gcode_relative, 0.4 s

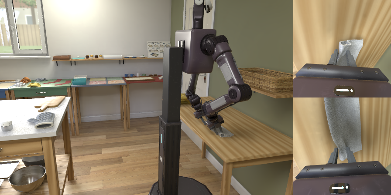R 220 -98 29, 48 12 -87, 88 -8 48, 26. L 222 83 29, 48 -13 -87, 87 6 48, 26. Base. Camera -589 -1359 676, 21 94 -27, 98 -22 0

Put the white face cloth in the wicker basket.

T1 G91 G1 X-8.0 Y-2.1 Z14.4
T2 G91 G1 X-7.6 Y2.2 Z13.9
